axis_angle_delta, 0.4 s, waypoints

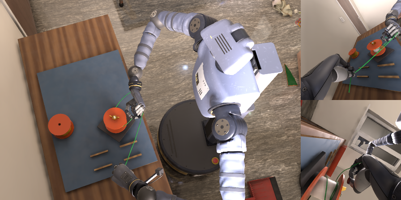R 440 30 923, 69 70 -18, -70 71 4, 0, tips 17 41 106, 20 50 108, 6 45 63, -10 43 56, -22 42 51. L 502 284 1001, 20 -24 -95, -61 73 -31, 0, tips 16 -44 125, 24 -51 126, 7 -48 126, -10 -43 56, -22 -42 51. Base. Camera 429 506 2355, -7 -36 -93, -99 15 1

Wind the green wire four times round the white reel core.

right position: 0.0 0.0 0.0; rotation: 0.30 -0.24 0.92 0.2; gripper: 0.0; thumb: 0.3 1.9 -1.3; index: 0.4 -1.8 -1.4; middle: 0.0 0.0 0.1; ring: 0.0 0.0 0.0; little: 0.0 0.0 0.0
left position: 0.4 0.9 0.2; thumb: 0.2 -2.5 -1.0; index: -0.4 1.4 -0.5; middle: -0.2 1.2 -0.7; ring: 0.0 0.0 0.0; little: 0.1 0.1 0.0
base: 0.0 0.0 0.0
